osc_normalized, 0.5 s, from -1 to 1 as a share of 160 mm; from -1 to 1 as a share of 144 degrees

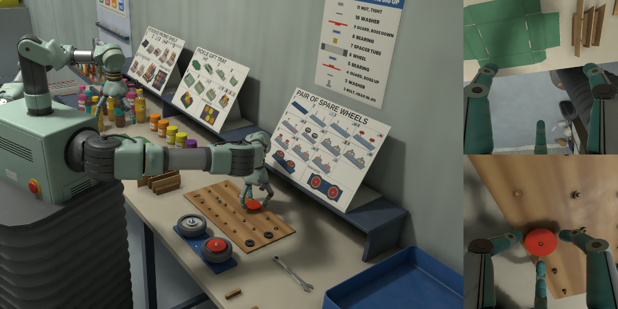R 571 -388 28, 0 0 -100, -28 96 0, 68, tips 0 -42 146, 37 21 147, -36 21 147. L 478 192 250, 0 0 -100, 0 -100 0, 142, tips 0 82 147, 71 -41 147, -71 -41 147. Base. Camera -640 -1026 923, 76 46 -46, 54 -84 4

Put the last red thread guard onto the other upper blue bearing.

[0.000, 0.003, -0.060, 0.000, 0.000, 0.000, 0.04, 0.000, 0.000, 0.000, 0.000, 0.000, 0.000, 0.000, 0.000, 0.000, 0.000, 0.000, 0.000, 0.000, 0.000, 0.000, -1.00, 0.000, 0.000, 0.000, 0.000, 0.000, 0.000, 0.000, 0.000, 0.000, 0.000, 0.000, 0.000]
